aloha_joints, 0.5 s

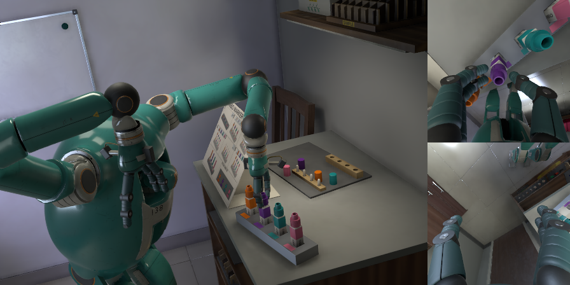R joints 29 125 19 119 135 -96 -47, 307 -314 346, 0 0 -100, 0 100 0, 126, tips 0 -75 146, 12 74 147, -12 74 147. L joints 105 60 -81 117 -85 81 -4, 418 118 119, -1 -1 -100, 12 -99 0, 36, tips 0 27 146, 12 -26 147, -12 -26 147. Torso joints 442. Base. Camera 861 -1082 832, -40 84 -37, 92 37 -14
[1.832, 1.045, -1.415, 2.038, -1.475, 1.414, -0.072, 0.28, 0.000, 0.027, 0.146, 0.012, -0.026, 0.147, -0.012, -0.026, 0.147, 0.515, 2.182, 0.338, 2.081, 2.351, -1.679, -0.817, 1.00, 0.000, -0.075, 0.146, 0.012, 0.074, 0.147, -0.012, 0.074, 0.147, 0.442, 0.000, 0.000, 0.000]

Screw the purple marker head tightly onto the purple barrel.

[1.856, 1.044, -1.445, 2.029, -1.466, 1.396, 1.026, 0.28, 0.000, 0.027, 0.145, 0.012, -0.025, 0.147, -0.012, -0.026, 0.147, 0.515, 2.181, 0.337, 2.081, 2.351, -1.679, -0.817, 1.00, 0.000, -0.075, 0.146, 0.012, 0.074, 0.147, -0.012, 0.074, 0.147, 0.442, 0.000, 0.000, 0.000]
